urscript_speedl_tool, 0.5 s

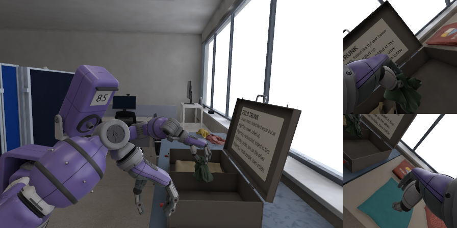R -36 310 541, 0 100 0, 98 0 22, 45, tips 15 17 124, 21 77 125, 4 77 125, -13 77 122. L 158 347 1013, 31 95 0, -93 31 18, 4, tips 11 -38 124, 23 -55 126, 3 -59 126, -13 -51 122. Base. Camera 543, 0 12 99, 100 -3 0

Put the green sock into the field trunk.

speedl(in_tool([0.000, 0.000, 0.000, 0.00, 0.00, 0.00]), a=5) # right
rq_move(134) # right
set_thumb([0.000, 0.000, 0.000]) # right
set_index([0.000, 0.000, 0.000]) # right
set_middle([0.000, 0.000, 0.000]) # right
set_ring([0.000, 0.000, 0.000]) # right
speedl(in_tool([-0.026, -0.023, 0.069, 0.30, -0.07, -0.07]), a=5) # left
rq_move(255) # left
set_thumb([0.001, -0.002, -0.001]) # left
set_index([-0.001, 0.002, 0.001]) # left
set_middle([0.000, 0.002, -0.001]) # left
set_ring([0.000, 0.000, 0.000]) # left
set_base([0.000, 0.000, 0.000])
